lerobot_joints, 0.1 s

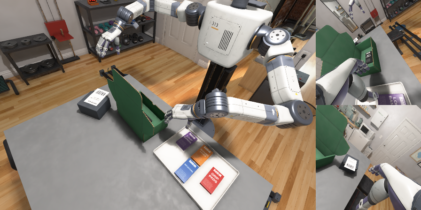R joints 62 86 -64 112 69 -40 24, 553 -402 212, 26 5 -96, 95 17 26, 96, tips 15 -12 123, 21 106 124, 4 106 125, -13 107 122, -28 104 102. L joints 57 42 -56 95 87 -69 -34, 553 132 114, 1 -1 -100, -25 97 -2, 70, tips 15 -4 124, 21 -89 126, 3 -90 126, -13 -90 122, -27 -91 108. Torso joints 706. Base. Camera 930 329 655, -51 -45 -73, -72 69 8
{"right_j1.pos": 62.4, "right_j2.pos": 86.5, "right_j3.pos": -63.6, "right_j4.pos": 112.3, "right_j5.pos": 69.3, "right_j6.pos": -39.9, "right_j7.pos": 24.4, "right_grip.pos": 100, "right_thumb_x.pos": 15.0, "right_thumb_y.pos": -12.1, "right_thumb_z.pos": 123.1, "right_index_x.pos": 21.1, "right_index_y.pos": 105.7, "right_index_z.pos": 124.2, "right_middle_x.pos": 4.0, "right_middle_y.pos": 106.4, "right_middle_z.pos": 125.3, "right_ring_x.pos": -12.5, "right_ring_y.pos": 106.8, "right_ring_z.pos": 121.6, "right_little_x.pos": -28.1, "right_little_y.pos": 104.4, "right_little_z.pos": 102.2, "left_j1.pos": 56.7, "left_j2.pos": 42.2, "left_j3.pos": -55.7, "left_j4.pos": 95.0, "left_j5.pos": 86.7, "left_j6.pos": -69.3, "left_j7.pos": -34.0, "left_grip.pos": 73, "left_thumb_x.pos": 15.2, "left_thumb_y.pos": -4.0, "left_thumb_z.pos": 124.5, "left_index_x.pos": 21.1, "left_index_y.pos": -89.2, "left_index_z.pos": 125.7, "left_middle_x.pos": 3.5, "left_middle_y.pos": -89.7, "left_middle_z.pos": 125.7, "left_ring_x.pos": -12.8, "left_ring_y.pos": -90.1, "left_ring_z.pos": 121.8, "left_little_x.pos": -27.5, "left_little_y.pos": -91.5, "left_little_z.pos": 108.4, "t1.pos": 705.6, "forward.pos": 0.0, "left.pos": 0.0, "turn_left.pos": 0.0}

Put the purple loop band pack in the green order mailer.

{"right_j1.pos": 62.5, "right_j2.pos": 86.4, "right_j3.pos": -63.6, "right_j4.pos": 112.2, "right_j5.pos": 69.3, "right_j6.pos": -40.1, "right_j7.pos": 24.4, "right_grip.pos": 100, "right_thumb_x.pos": 14.9, "right_thumb_y.pos": -12.0, "right_thumb_z.pos": 123.1, "right_index_x.pos": 21.1, "right_index_y.pos": 105.6, "right_index_z.pos": 124.3, "right_middle_x.pos": 3.9, "right_middle_y.pos": 106.3, "right_middle_z.pos": 125.3, "right_ring_x.pos": -12.6, "right_ring_y.pos": 106.7, "right_ring_z.pos": 121.6, "right_little_x.pos": -28.1, "right_little_y.pos": 104.3, "right_little_z.pos": 102.2, "left_j1.pos": 54.7, "left_j2.pos": 43.9, "left_j3.pos": -54.6, "left_j4.pos": 88.2, "left_j5.pos": 96.9, "left_j6.pos": -76.5, "left_j7.pos": -58.2, "left_grip.pos": 74, "left_thumb_x.pos": 15.1, "left_thumb_y.pos": -3.4, "left_thumb_z.pos": 124.5, "left_index_x.pos": 21.0, "left_index_y.pos": -89.9, "left_index_z.pos": 125.8, "left_middle_x.pos": 3.6, "left_middle_y.pos": -90.6, "left_middle_z.pos": 125.6, "left_ring_x.pos": -12.8, "left_ring_y.pos": -90.5, "left_ring_z.pos": 121.8, "left_little_x.pos": -27.4, "left_little_y.pos": -91.4, "left_little_z.pos": 108.4, "t1.pos": 705.6, "forward.pos": 0.0, "left.pos": 0.0, "turn_left.pos": 0.0}
